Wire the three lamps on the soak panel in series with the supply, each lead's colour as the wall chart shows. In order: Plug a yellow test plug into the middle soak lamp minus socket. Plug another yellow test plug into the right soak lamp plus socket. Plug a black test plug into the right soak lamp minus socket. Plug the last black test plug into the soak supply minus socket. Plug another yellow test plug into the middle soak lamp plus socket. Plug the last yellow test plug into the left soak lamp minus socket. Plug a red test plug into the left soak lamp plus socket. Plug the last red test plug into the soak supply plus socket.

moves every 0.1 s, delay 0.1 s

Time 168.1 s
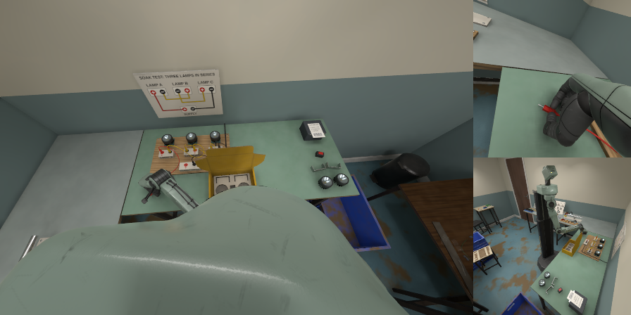C560 R382712317490598485415500552001t522539628i525567631m507553589r487549579e482660259

Rt501503499i501496498r500500497
Rt500503500i500496499m500500497
R500500500
R500497500
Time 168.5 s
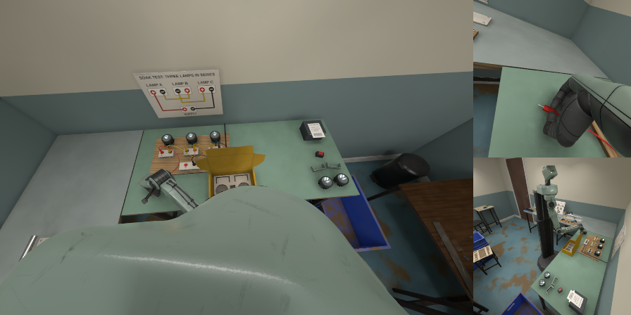C560 R382712317491598485415500552001t522540628i525566630m508553586r487549576e482660259

R500493500
R501489499
R501486499t501504499i501496499m500500499r500500499
R500485500t501505499m500500498r500501498
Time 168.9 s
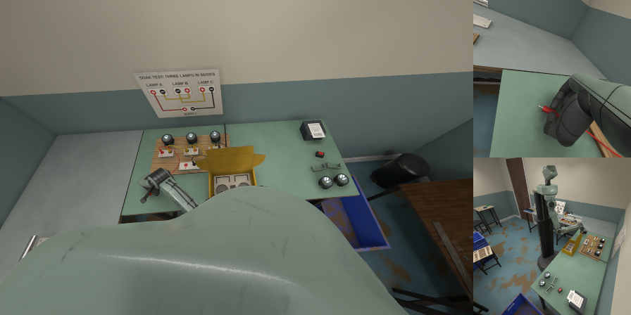C560 R382708316491598485415500552000t522541628i525565630m508553585r487549576e482660259

R499490501t501506498i501495498m500500496r500500497
Rt500506498i501493497r500500497
R500500500t500507497i501492496m500500496r500501497
Rt500508497m500500497r500501497
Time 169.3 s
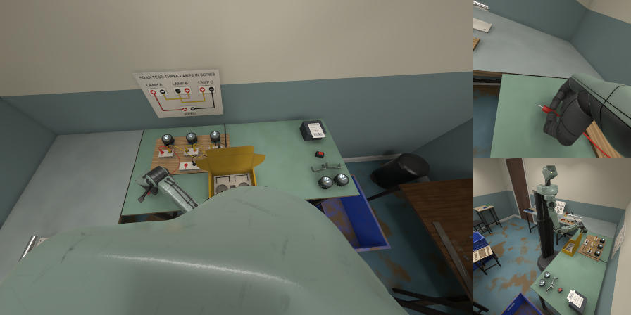C560 R382705316491598485415500552000t523541628i525565631m508553580r487549572e482660259

R501499500501500500500m500500497r500501497
R505497503505500498500i502492495m500501497r500501497
R509494506510499495500
R514491510515499493500
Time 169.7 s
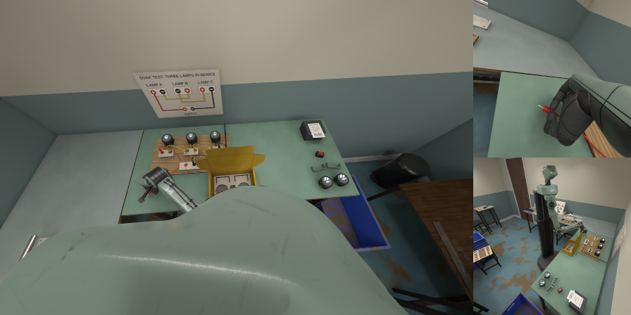C560 R384704318494600493414499551000t523542629i525565631m508554577r486551569e483660258

R517488514520499491500t501508496i501491494r500501499
R519487515522499490500
R520487517523499489500t501510496i502489494
R521486518524499489500t501512495i502488493
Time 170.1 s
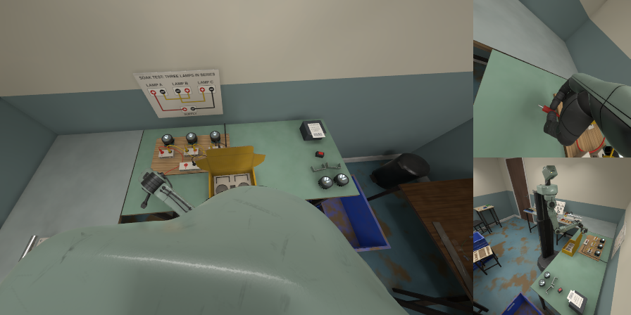C560 R393698327508597525413495549000t522542629i525565631m508554576r486552568e486661254

R522486519524500489500t502513494i503487492
R522485521525500488500i503486491
R523486523524500487500t502514493
R524486524524501487500i503485490
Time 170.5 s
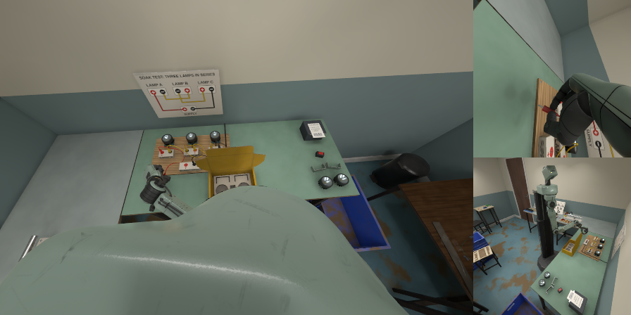C560 R403692336522581554412493547000t523542629i525565632m508554576r486552568e490662250

R526488524524501488500
R525491524522500488500t501515492i502484489
R525496524520500487500
R524501522517499488500
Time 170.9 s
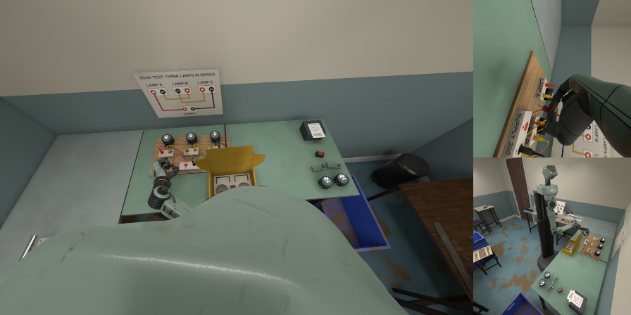C560 R416686349537550578411494545000t523542629i527565632m508554576r486552568e495663247

R522506519515498489500
R518509515512498490500
R512509511508499492500
R507506505504499496500t501514493i501485490m500500499
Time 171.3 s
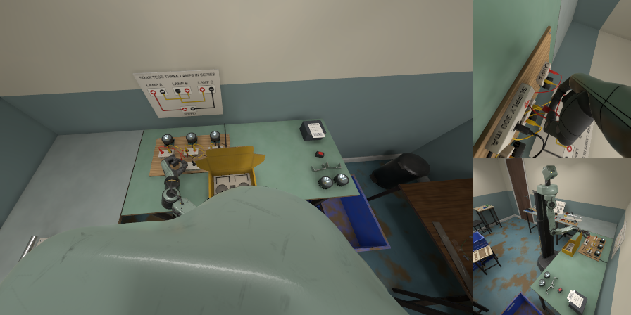C560 R424688356540530586409500542000t523542629i527565632m508554576r486552568e498663245

Rt501510495i501489493r500500499
R500500500t500507497i500491495
hold
Rt501507496
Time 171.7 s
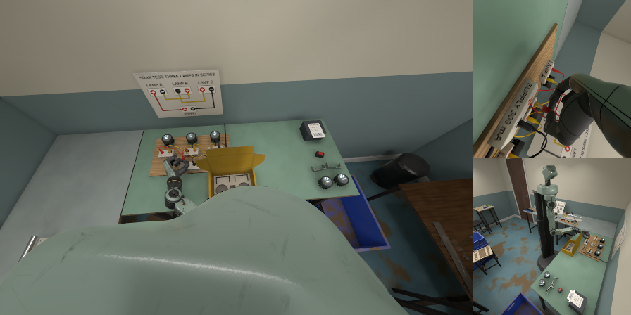C560 R424688357540528587409500542000t522542629i526565632m508554575r486552567e499663245

hold
hold
hold
R500507499
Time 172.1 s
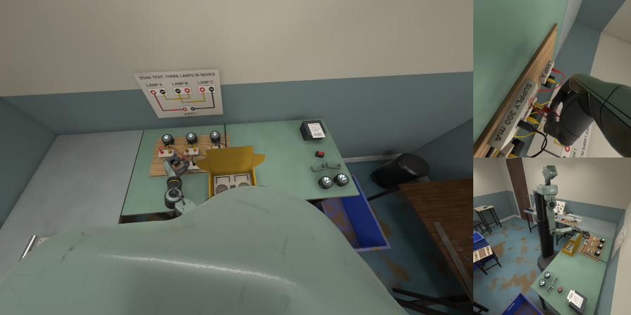C560 R424688357540529587409500542000t523541629i525565632m508554575r486552567e499663245

R500513499
R500511499
R500506500
R500505500
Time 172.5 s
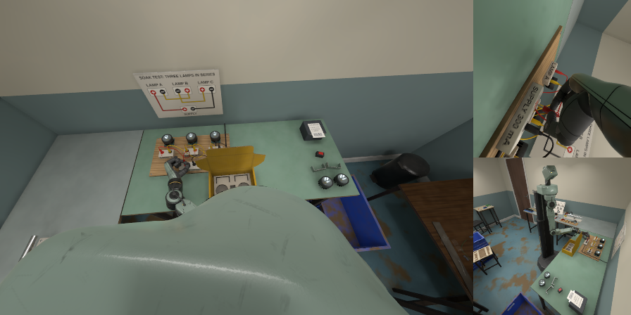C560 R424692356540528587409500542000t523541629i525565632m508554575r486552567e499663245

R500505500
R499504499
R499504498
R500504499t501510496i502490493r500500501
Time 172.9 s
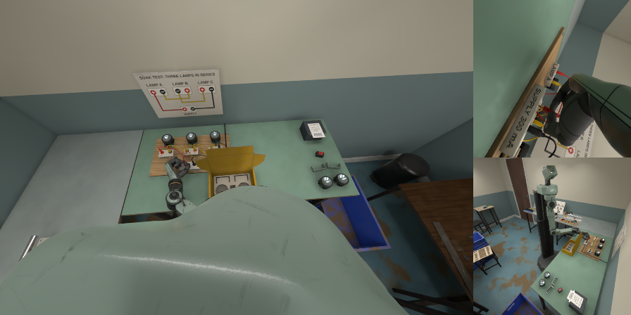C560 R424694356540528587409500542000t522541629i525565632m508554575r486552567e498663245

Rt502511495i502489492
R501502500500501500500t503513494i503487491
Rt503514493i503486490
Rt503516492i504485489
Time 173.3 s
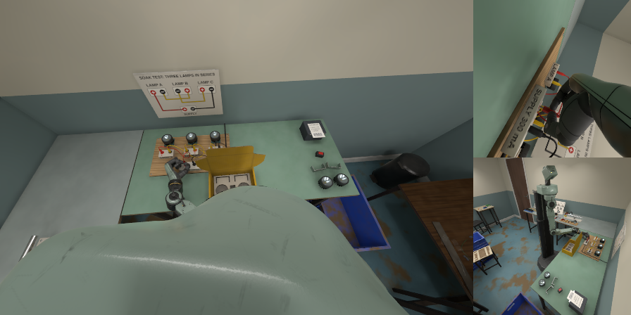C560 R424694356540528587409500542000t522541629i525565632m508554575r486552568e498663245

R500502500t503518491i504483488
R500503499t503520490i504481487
R500505499i504481486
R500506499
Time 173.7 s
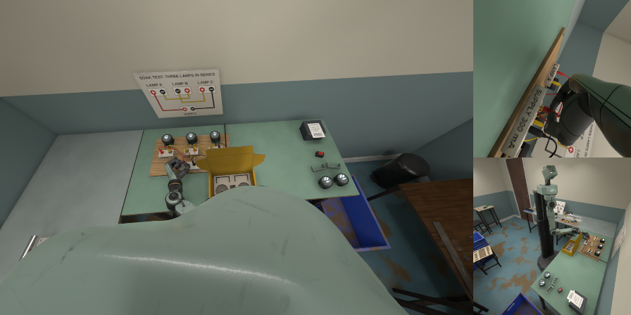C560 R424695356541528587409500542000t522542629i525565632m508554575r486552568e498663245

R501505500
R502506500
R502507499
R502509499
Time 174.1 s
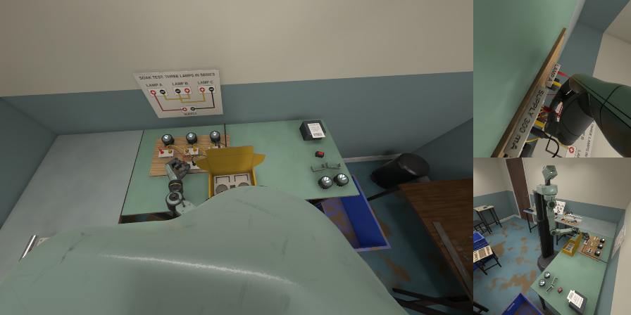C560 R424696356540528587409499542000t521542629i525565632m508554575r486552568e498663246

R503510500
R503510500
R503510500
hold
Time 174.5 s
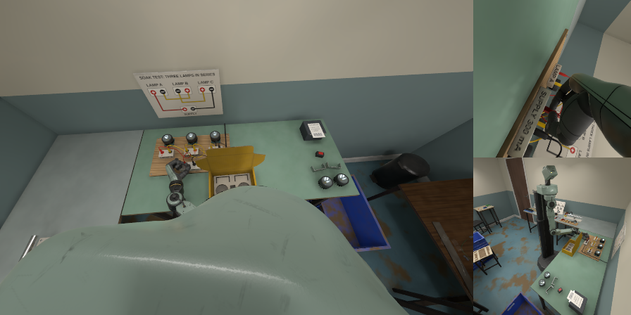C560 R424697356540528587409499542000t520543629i525565632m508554575r486552568e498663246

hold
R502505500
R501504500
R501503500
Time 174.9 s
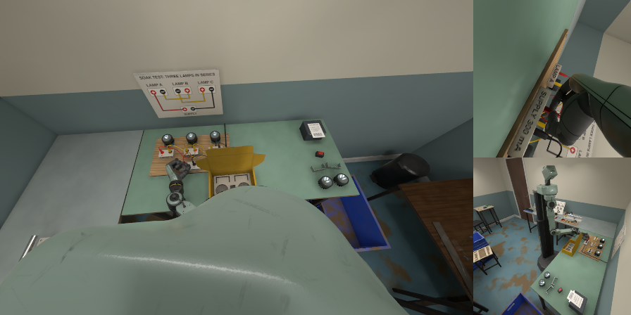C560 R424697356540528587409499542000t521542629i525565632m508554575r486552568e498663246

Rt506519490i504480485
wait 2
R501501500t503510495i502489493
R500499499t500501500i500499500
Rt500499500i500501500
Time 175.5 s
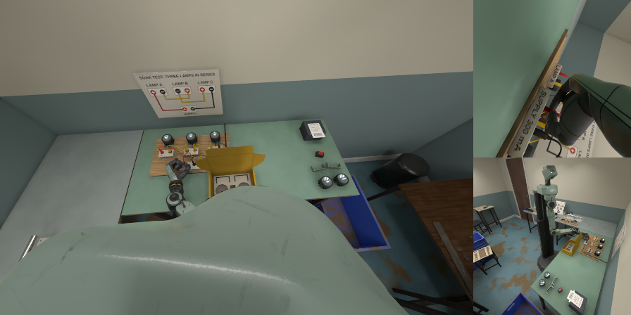C560 R424697356540528587409500542000t521542629i525565632m508554575r486552568e498663246

R500498498
R497495492t500499500i500501500
R494490487499500500500t500498500i500501500
R493479485496500502500t500495500i500505499m500500501r500499501
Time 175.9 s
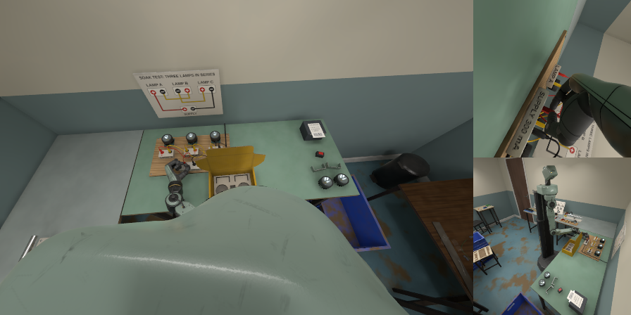C560 R423695353541529587409500542000t521541629i525567632m508554575r486552568e499663245

R492470484493500504500t501492501i499510499m500499507r500498506
R487468481492500504500t501490501i498511499r500499506
R481469479493500504500t501490501i498511499m500500507r500499507
R476468476493500504500t500490500i498510499m500500507r500499506
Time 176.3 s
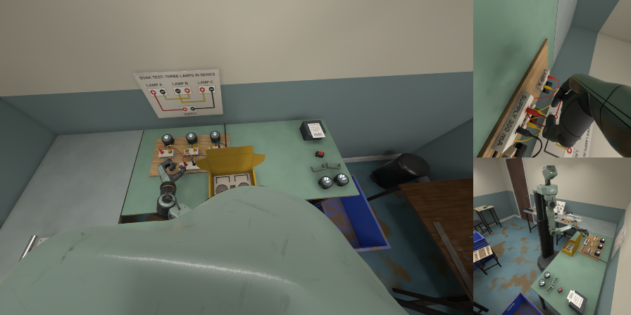C560 R418683345538539584409499542015t522531630i523578631m508553582r487550573e498663245

R473467474492500504500t500495499i499506499m500500506
R474469474492499504500t501499499m500500504r500499503
R477471476492499504500t501502499
R479475478492499503500
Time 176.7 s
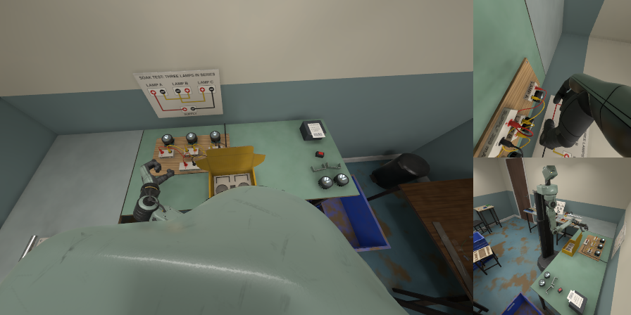C560 R407670333534551579409498541025t522525629i522586630m508553589r487549579e491662247

R481479481492499503500
R485485485493499502500
R489489489494499501500
R495494495
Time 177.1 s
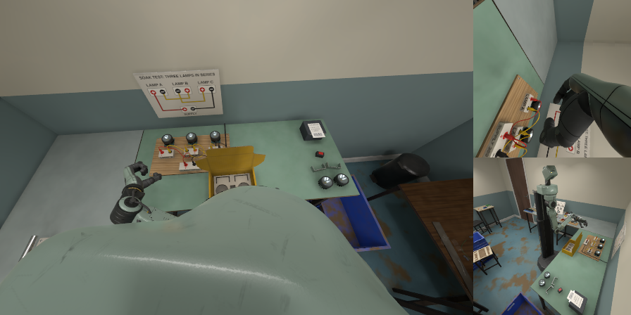C560 R399662325531560574408500539023t523527628i522586630m508553589r487548580e483661249

R499498499
hold
hold
hold
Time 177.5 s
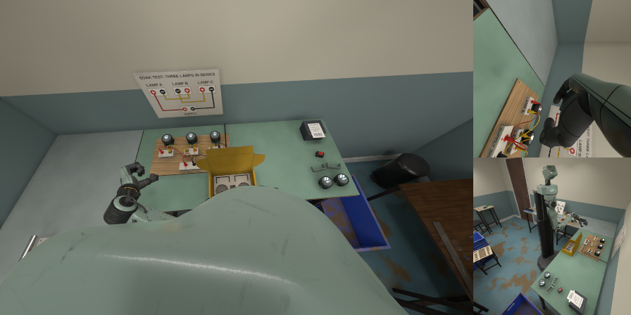C560 R398661324531561573408500539023t523527628i522586630m508553589r487548580e483661249

hold
hold
hold
hold
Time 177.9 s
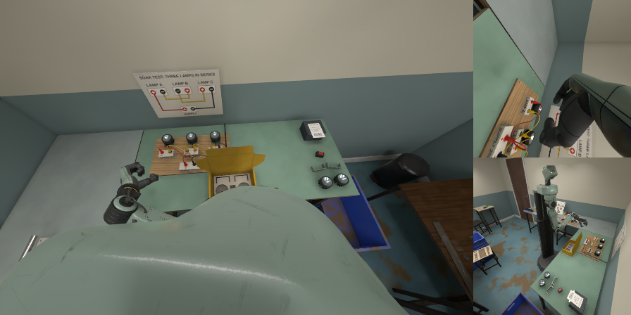C560 R398661324531561573408500539023t523527628i522586630m508553589r487548580e483661249

hold
hold
hold
hold
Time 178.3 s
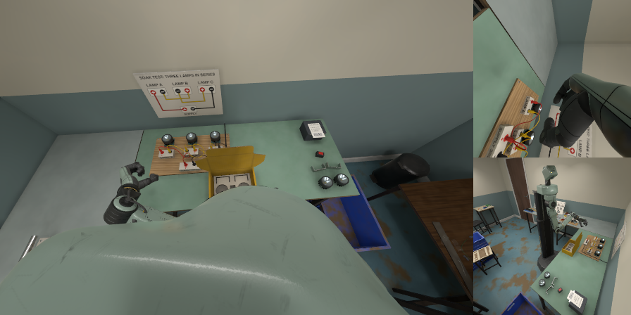C560 R398661324531561573408500539023t523527628i522586630m508553589r487548580e483661249

done
